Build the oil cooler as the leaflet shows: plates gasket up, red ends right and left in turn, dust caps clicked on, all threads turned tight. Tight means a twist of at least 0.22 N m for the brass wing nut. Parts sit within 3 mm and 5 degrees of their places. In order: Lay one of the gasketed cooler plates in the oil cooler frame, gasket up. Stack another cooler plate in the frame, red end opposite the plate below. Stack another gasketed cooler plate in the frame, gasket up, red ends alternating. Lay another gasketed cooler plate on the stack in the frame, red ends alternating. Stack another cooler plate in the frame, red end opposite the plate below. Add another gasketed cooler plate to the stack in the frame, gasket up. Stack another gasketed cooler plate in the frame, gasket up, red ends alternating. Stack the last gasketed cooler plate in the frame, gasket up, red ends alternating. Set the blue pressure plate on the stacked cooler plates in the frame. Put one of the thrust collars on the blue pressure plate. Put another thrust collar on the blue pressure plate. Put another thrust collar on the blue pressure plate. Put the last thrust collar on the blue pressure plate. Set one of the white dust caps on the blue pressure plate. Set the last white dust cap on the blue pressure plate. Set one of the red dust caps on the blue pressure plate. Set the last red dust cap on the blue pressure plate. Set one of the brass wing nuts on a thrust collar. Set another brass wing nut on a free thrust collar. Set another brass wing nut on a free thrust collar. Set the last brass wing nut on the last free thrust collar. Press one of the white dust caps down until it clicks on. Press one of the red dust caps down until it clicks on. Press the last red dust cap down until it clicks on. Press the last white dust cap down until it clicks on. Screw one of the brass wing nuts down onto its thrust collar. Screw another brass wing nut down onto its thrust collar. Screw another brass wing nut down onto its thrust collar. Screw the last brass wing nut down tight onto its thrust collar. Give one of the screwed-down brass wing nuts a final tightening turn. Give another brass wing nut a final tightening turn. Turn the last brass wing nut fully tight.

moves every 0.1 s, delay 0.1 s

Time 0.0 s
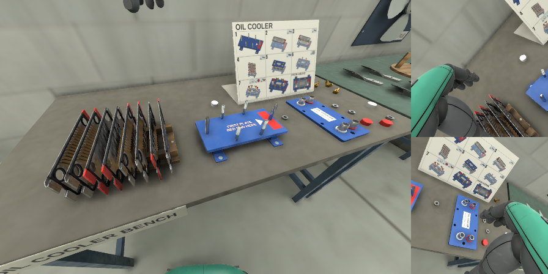C545 R606499306500600499497501600096t515488623i521606624m504606625r487607622l472604602e628516234 L481495317500600500502500400096t515512623i521394624m504394625r487393622l472396602e409482264 E498530

hold
R500496499 L500496499e501502504
R500489498e500493501 L500489497501500500500e502503511
R500480497501500500500e500485500 L501480497e504499514
R500474497e499478499 L501473497e507493512
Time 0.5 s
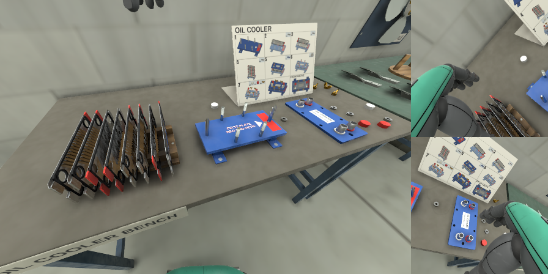C544 R606499307500600500497500600096t515488623i521606624m504606625r487607622l472604602e627517236 L481494318500600501502501400096t515512623i521394624m504394625r487393622l472396602e410487269 E498530

R500471497e498476503 L500471497e509492511
R500474499e498477503 L500474499e508491508
R500479502e499478499 L500479501e506488504
R500480502e499479498 L500482502e505488503
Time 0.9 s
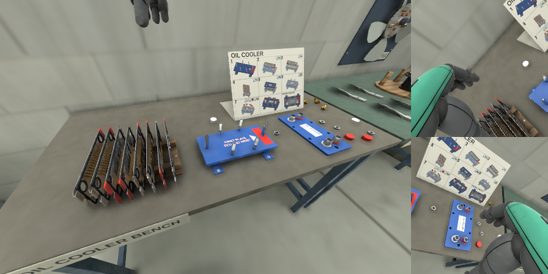C540 R606501312500600500497500600096t515488623i521606624m504606625r487607622l472604602e626520242 L480496323500600501503501400096t515512623i521394624m504394625r487393622l472396602e413495278 E498530

R499479501e498479501 L500479501e507489504
R499480501e498481502 L500480501e507490504
R500483502e498483501 L500484502e507493505
R500489502499500500500e499486499 L500489503e506496505
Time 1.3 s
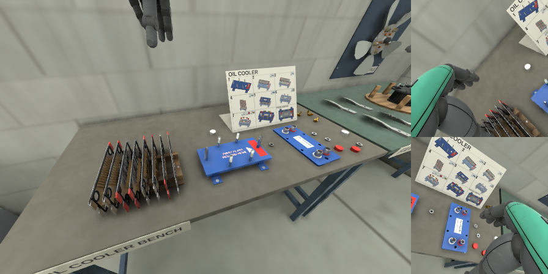C538 R605504318500600500497500600096t515488623i521606624m504606625r487607622l472604602e626523248 L480499328500600501503501400096t515512623i521394624m504394625r487393622l472396602e416502284 E498530

R500496502e499495502 L500496502e505501505
L500501501
R500501501
hold
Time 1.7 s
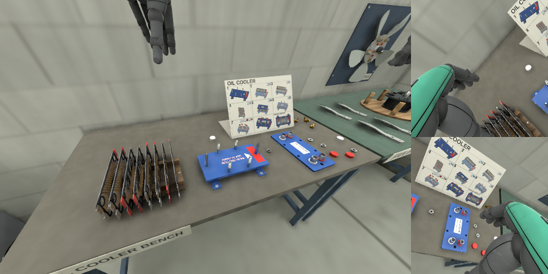C537 R605507320500600499497501600096t515488623i521606624m504606625r487607622l472604602e625525250 L480502330500600501503501400096t515512623i521394624m504394625r487393622l472396602e416507287 E498530

hold
hold
hold
L500499500499500500500
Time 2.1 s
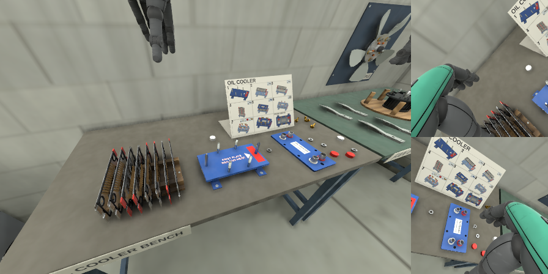C537 R605506320500600499497501600096t515488623i521606624m504606625r487607622l472604602e625525250 L480502330500600501503501400096t515512623i521394624m504394625r487393622l472396602e417506287 E498530

hold
hold
L500499499
hold
hold
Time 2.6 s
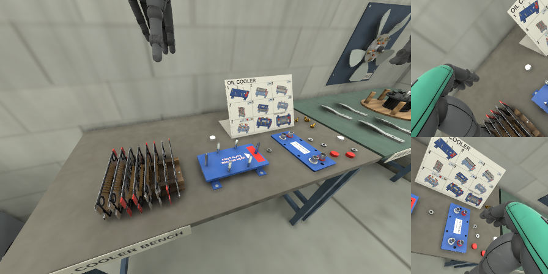C537 R605506320500600499497501600096t515488623i521606624m504606625r487607622l472604602e625525250 L480502330500600500503500400096t515512623i521394624m504394625r487393622l472396602e417506287 E498530

hold
R500499499
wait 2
R500499500
hold
B500497503
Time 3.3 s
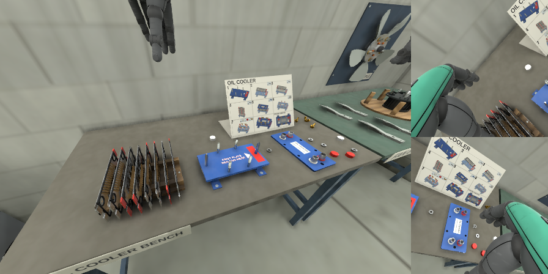C537 R605506320500600499497501600096t515488623i521606624m504606625r487607622l472604602e625525250 L480502330500600500503500400096t515512623i521394624m504394625r487393622l472396602e417506287 E498530

B501489513
B503477528
B505465543
B506456554
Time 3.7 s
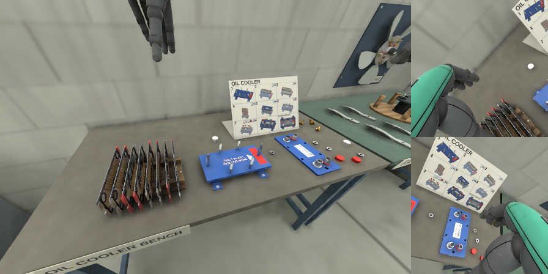C537 R605506320501600500497500600096t515488623i521606624m504606625r487607622l472604602e627525250 L480502330500600500503500400096t515512623i521394624m504394625r487393622l472396602e418506287 E498530

B507450561
B508447565
B508447565
B507450562
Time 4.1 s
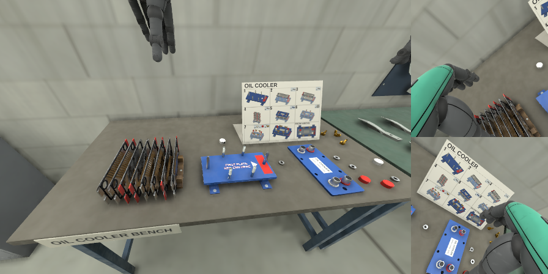C537 R605506320500600499497501600096t515488623i521606624m504606625r487607622l472604602e625525250 L480502330500600500503500400096t515512623i521394624m504394625r487393622l472396602e417506287 E498530

B506456554
B505465544
B503476530
B501488516
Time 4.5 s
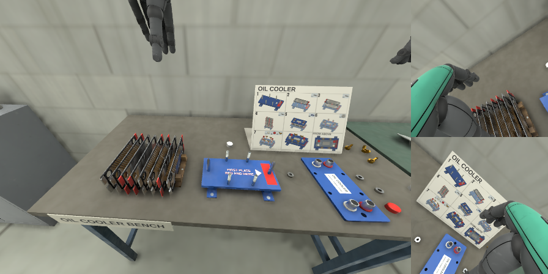C537 R605507319500600499497501600096t515488623i521606624m504606625r487607622l472604602e624525250 L480502330499600500503500400096t515512623i521394624m504394625r487393622l472396602e416506286 E498530

hold
hold
hold
hold
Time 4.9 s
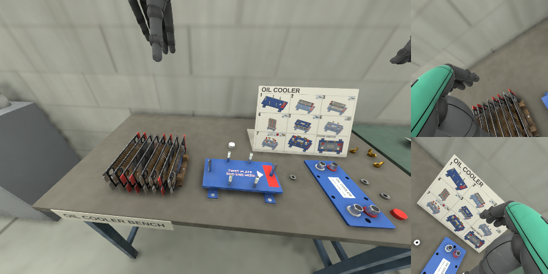C537 R605506320501600499497501600096t515488623i521606624m504606625r487607622l472604602e626525250 L480502330500600500503500400096t515512623i521394624m504394625r487393622l472396602e418506287 E498530

hold
E496502
E480511
E459523
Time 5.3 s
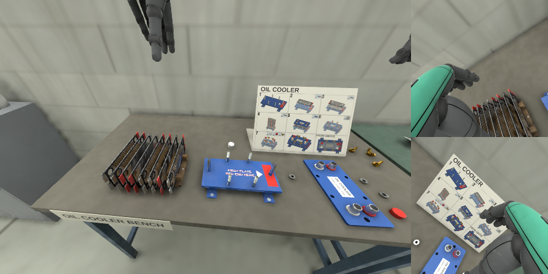C537 R604506322500600499495501600096t515488623i521606624m504606625r487607622l472604602e625525252 L478501330500600500505500400096t515512623i521394624m504394625r487393622l472396602e416506285 E497531

E448530
E457525
hold
hold
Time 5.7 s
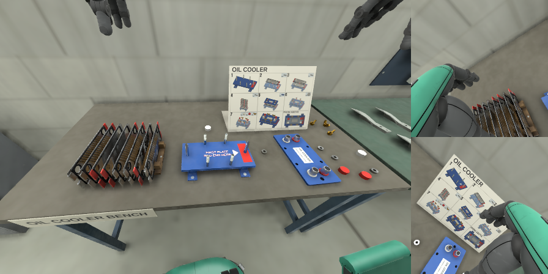C543 R585504340500600499477501597096t515488623i521606624m504606625r487607622l472604602e618523276 L460499326500600500523500403096t515512623i521394624m504394625r487393622l472396602e407504270 E487537

hold
hold
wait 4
Li501500500m501500500r500516501l500505502
Li502500500r500544493l502529507
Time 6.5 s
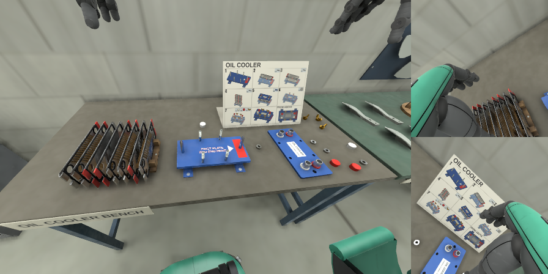C544 R584504341500600499476501597096t515488623i521606624m504606625r487607622l472604602e618523277 L459499325500600500524500403096t515512623i521394624m504394625r487393622l472396602e406504269 E486537

Lm502500500r502563465l506558492
Li502500500r503549448l507559464
Lr502521456l505535455
Lr501504479l501508465
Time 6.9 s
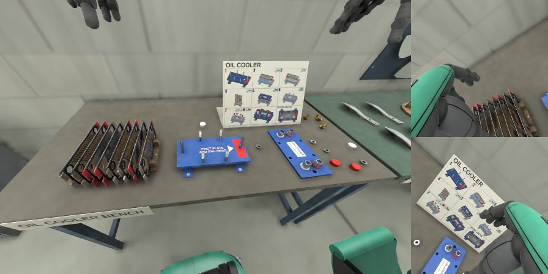C544 R584504341500600499476501597096t515488623i521606624m504606625r487607622l472604602e618523277 L459499325500600500524500403096t515512623i523395624m506394625r490459581l479460584e406504269 E486537

Lr500501496l500500488
Lr500500498l500500495
Lr500500496l501500497
Ri501500500m501500500r500484501l500495502 Lr500499496l501500498
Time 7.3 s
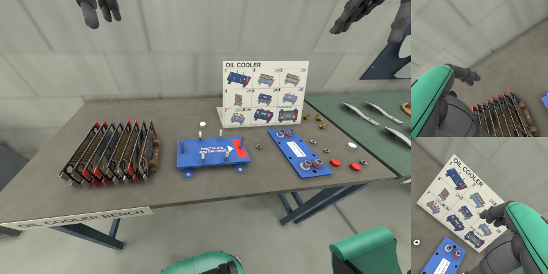C544 R584504341500600499476501597096t515488623i521606624m504606625r487607622l472604602e618523277 L459499325500600500524500403096t515512623i524395624m506394625r490460570l478461562e406504269 E486537

Ri502500500r500456492l502471507 Lr500500498l500500499
Rm502500500r502437465l506442492 Lr500500499
Ri502500500r503451448l507441464
Rr502477456l505465455
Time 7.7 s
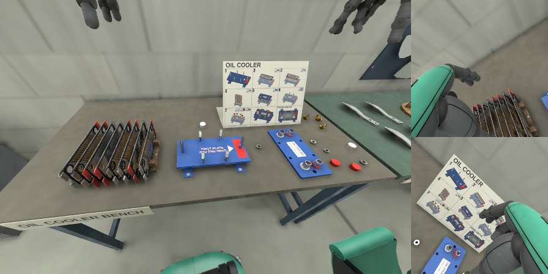C544 R584504341500600499476501597096t515488623i523605624m505606625r488551602l475560605e618523277 L459499325500600500524500403096t515512623i524395624m506394625r490460567l478461560e406504269 E486537

Rl501491465
Rr500500495l500500488
R498500500r500500498l501500498 Lt500498501i500502501m500502500
R482507500499495508500r500500498l501500498 L499507500501505501500t500497501i500504501e492503495
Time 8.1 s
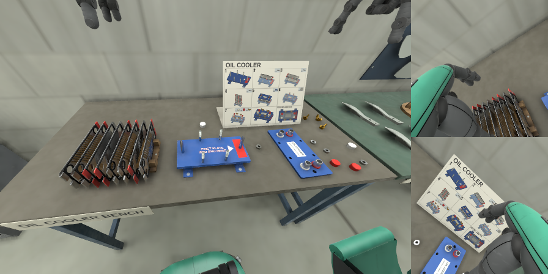C544 R584504341500600499476501597096t515488623i524605624m506606625r490540569l478538562e618523277 L459499325500600500524500403096t515512623i524395624m506394625r490460566l478461560e406504269 E486537

R461516501498489519500t500501500m500499500l500501497 L499517499503512503500t500490503i500508503m500505501r500500498l501499498e483508490
R449521501497485525500r500500498 L498523499503516504500t500498500i500504500m500503500r500500499l501500500e479508486
R445522501497484527500 L498523499503517504500t500495501i500501500e479507484
R445523501497484527500r500501499 L498524499503516503500t500486502i499505501m500506500r500500499l500500499e481511486
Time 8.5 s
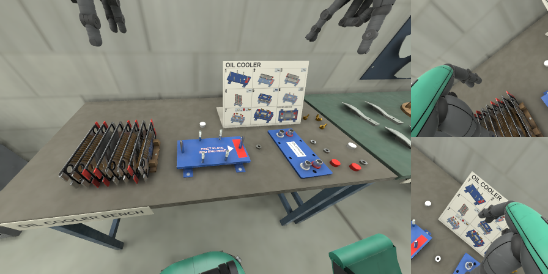C544 R567511342475597494461495592096t515489623i524605624m506606625r490540567l478539560e621526272 L458507326495600504507504400091t515506625i524402626m506398626r490460565l479461559e399507264 E486537

R445524502496485527500t500501501i500499501m500499500 L498524499503516503500t500497500i500502500m500503500r500500501l500500501
R444524503496485527500t500500501i500499500 L498523500504517503500t500498499i500503499m500505500
R444524503497485528500 L498523500504517504500i500502499m500504500l500500501
R443525502497484528500 L498523499503516504500t500499499i500502499m500504500
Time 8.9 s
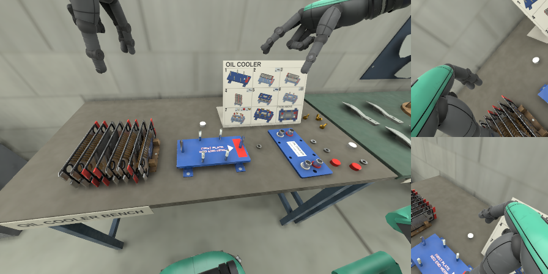C544 R542519342444581480446482582096t515490623i524603625m506605625r490540566l478539560e621529271 L457516325492599511482509402082t515500625i524405626m506403625r490460566l479461560e392514260 E486537

R443525502497485528500 L498523499503516503500t500496500i500505500m500505500
R443526503496485527500i500504499e483526527 L498523500503516503500t500495500i500505500m500505500
R442526504496485527500t500501501i500503499m500499500e475537532 L498524500503516504500t500495500i500506500m500506500
R441526504497485527500t500500501i500503499e461557535 L498524499504516504500t500495500i500505500m500505500
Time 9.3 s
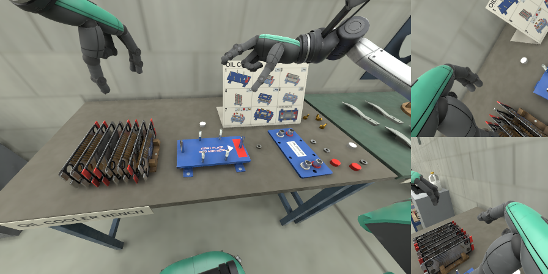C544 R518529342424553462439463570096t515489623i524602626m506605625r490540566l478539560e615540282 L456526326489598517459512409073t515497624i523410625m506409626r490460566l479461560e387521255 E486537

R442527503497485527500e444575532 L497524499504517503500t500495500i500505500m500506500
R443526503496485527500e427579524 L497523499503517503500t500495500i500505500m500505500
R442526503496485526500e419565517 L497523499503516504500t500494500i500505500m500506500
R446522500497487523500e421547510 L498523499503516504500i500505500m500505500
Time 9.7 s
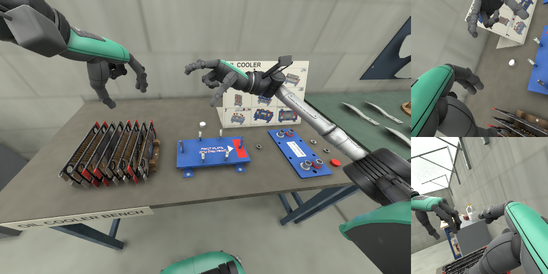C544 R494539343421520443443443559096t515489623i524604625m506604625r490540566l478539560e587570293 L455536326489596525438513423060t515491624i523416625m506416626r490460566l479461560e383528249 E486537

R452518497498489519500e428533504 L498524499503516503500t500495500i500505500m500505500
R465511492499493512500e448522497 L498523499504516503500t500496500i500505500m500505500
R476505489499497505500e469515493 L497523499504516503500t500495500i500506500m500505500
R489500491e487508494 L498522499504516504500t500491500m500505500
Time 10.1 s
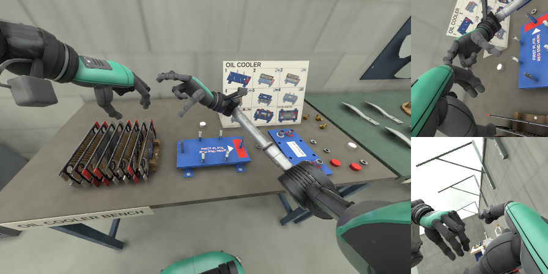C544 R476545341427500432450432553096t515490623i524604625m506604625r490540566l478539560e564581292 L455546326491594533421513440049t515485624i523422625m506422626r490460566l479461560e381533244 E486537

L498523499503516504500t500495500i500506500m500505500
L498523500503516504500t500491500i500505500m500505500
L497524501504516504500t500495500i500506500m501507500
L497524500504516504500t500494500i500505500
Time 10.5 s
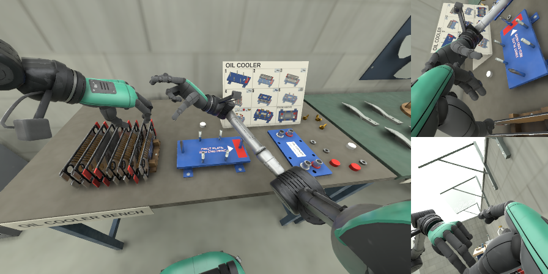C544 R474545340427500432450432554096t515490623i524604625m506604625r490540566l478539560e563582292 L454556326493592539408510461034t515477625i523429625m506428626r490460566l479461560e379538241 E486537

L498525499503516504500t500496500i500505500m500506500
L498526499503515503500t499496500i500505500m500506500
L498528500503514503500t499496500i500505500m500506500
L498528500502510503500t500495500i500505500
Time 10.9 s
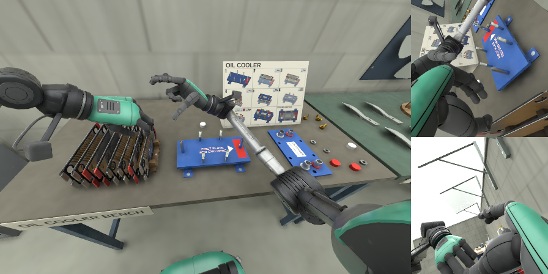C544 R474545340427500432450432554096t515490623i524604625m506604625r490540566l478539560e563581292 L453567327498590544402506483022t515472625i523435625m506436626r490460566l479461560e379542239 E486537

L499526500501505501500t500496499i500502500m500503499
L500517499t501487496i499506498m499507497r500500498l500500498
L500506499t500499500i500501500m500501500r500500499l501500500
L500500499500500501500t501494498i500504499m500503499r500500499l500500499
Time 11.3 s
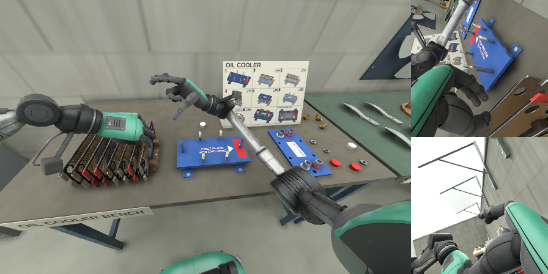C544 R474545340427500432450432554096t515490623i524604625m506604625r490540566l478539560e563581292 L453576327500589546401505490007t515463623i523441625m506442624r490460565l478461559e380544238 E486537

Lt501491497i500505498m500504498r500500497l501499498
Lt500503501i501499500m500498500r500500501l500500501
hold
R499500500 L500499500t499509503m500495502r500500502l500500502
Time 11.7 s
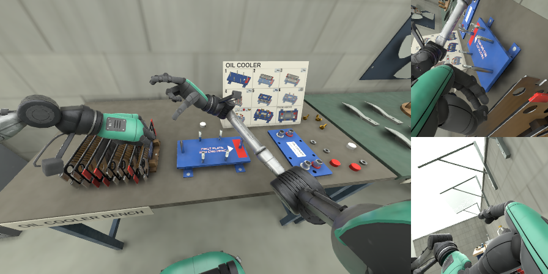C544 R474545340427500432450432554096t515490623i524604625m506604625r490540566l478539560e563581292 L453576326499589546401504490003t516461622i523443624m506443623r490460565l479461558e380544239 E486537

Li500498501
Lm500499501
L500499500
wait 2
L499507501
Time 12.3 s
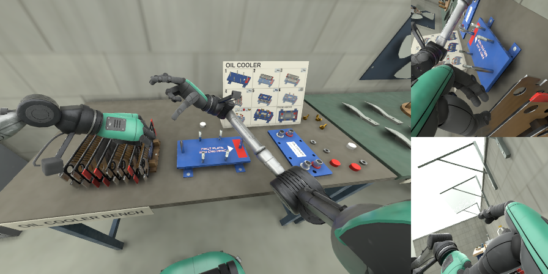C544 R474545340427500432450432554096t515490623i524604625m506604625r490540566l478539560e563581292 L452576327499589546401504490013t515467624i524439625m506439625r490460566l479461560e380544239 E486537

L498515502501501499500
L498520501e500504497
L499518500t500497500i500503500m500503500e500502498
L500511499t500495500i500505500m500505500
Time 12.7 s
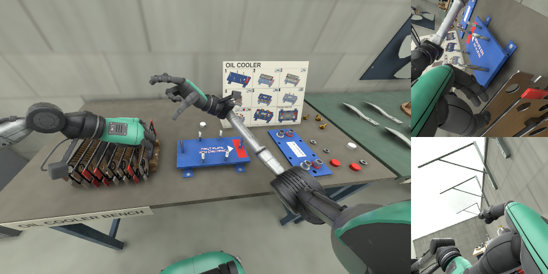C544 R474545340427500432450432554096t515490623i524604625m506604625r490540566l478539560e563581292 L452582327501589546401505491013t515467624i524439625m506439625r490460566l479461560e380546238 E486537

Li500505500m500505500
L500500500t500496500i500505500m500505500
Lt500496500i500505500m500505500
Lt500496500i500505500m500506500
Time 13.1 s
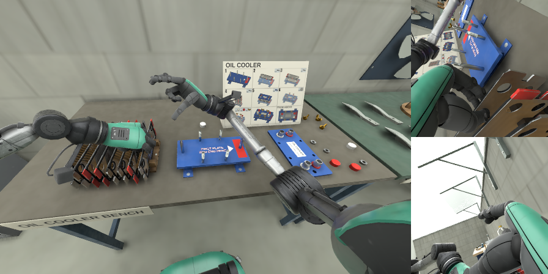C544 R474545340427500432450432554096t515490623i524604625m506604625r490540566l478539560e563581292 L452584327501589546401505491003t515462624i524445626m506445626r490460566l479461560e380546238 E486537

Lt500495498i499503499m500502498
Lt501488495i498505497m499504496r500500497l500500497
Lt502482492i498507496m499506495l501500497
Lr500500497
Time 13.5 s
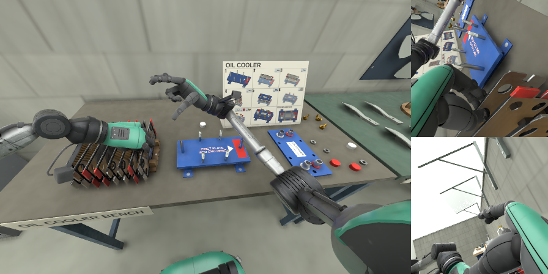C544 R474545340427500432450432554096t515490623i524604625m506604625r490540566l478539560e563581292 L452584327501589546401505491000t515461624i524446625m506446625r490460564l479461558e380546237 E486537

Lt502484494i498508497m500508497r500500497l501499498
Lr500500497l500500498
Ll500500498
Lr500500497l500500498
L500497501498500500500
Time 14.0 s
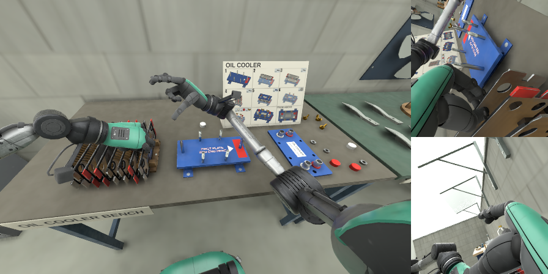C544 R474545340427500432450432554096t515490623i524604625m506604625r490540566l478539560e563581292 L452584327501589546401505491000t515460624i524446625m507446625r490460560l479460555e380546238 E486537

L499486505489500499500r500499497l500499498
R500500500 L498473510480500498500
L499466514476500497500
L499466514475500497500r499499499l500499498
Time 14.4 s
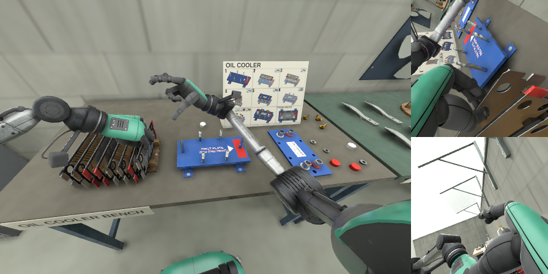C544 R474545340427500432450432554096t515490623i524604625m506604625r490540566l478539560e563581292 L451577329503596528401506490000t515460624i524446625m507446625r490459557l478459553e384544249 E486537

L499468514474500498500
L498471515474500498500
L498474515475500497500m499508496r500498499
L498475515476499498500e533480536
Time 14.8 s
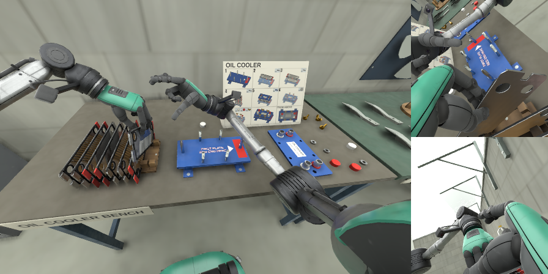C544 R474545340427500432450432554096t515490623i524604625m506604625r490540566l478539560e563581292 L451564334507599491401506488000t515460624i523446625m507446625r490459557l478458551e396538266 E486537

L499468511481499499500e530478528
L500461507488498499500e522477519
L505459501495493499500e507481505
L511464497499486500500e493487495
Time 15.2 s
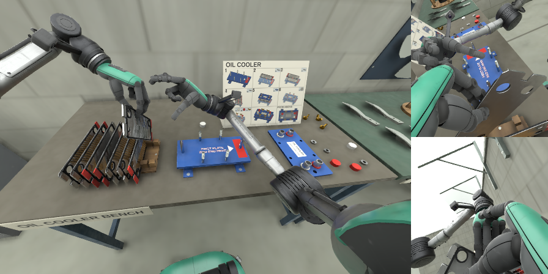C544 R474545340427500432450432554096t515490623i524604625m506604625r490540566l478539560e563581292 L451550337511594468401506485000t515460624i523446625m506446625r490457556l478458551e405529274 E486537

L517469494500479500500e483492487
L521475493500475500500e479496482
L523477494500473500500e481494483
L523478494500473499500e484492485
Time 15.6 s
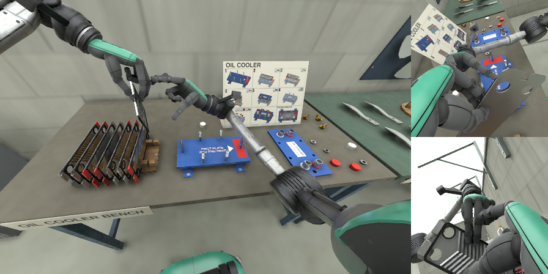C544 R474545340427500432450432554096t515490623i524605625m506604625r490540566l478539560e563581292 L459538335519594472411505455000t515460624i523446625m506447625r490457556l478458551e397526268 E486537

L519482494500478499500e487491486
L513487495500484499500
L507493498499491500500
hold
